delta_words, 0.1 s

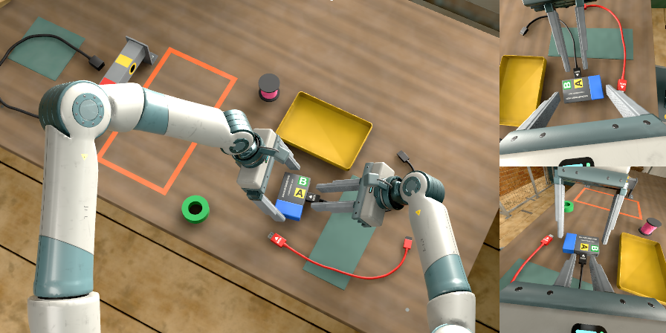R 107 1703 673, -73 64 21, 28 0 96, 34. L 31 1700 687, 41 91 -12, -28 0 -96, 115. Camera 1734, -3 92 40, 100 3 0

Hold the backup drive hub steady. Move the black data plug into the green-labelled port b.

R left 10 down 10 away 3 tipaway 0 close 3 L right 5 down 10 near 1 tipaway 0
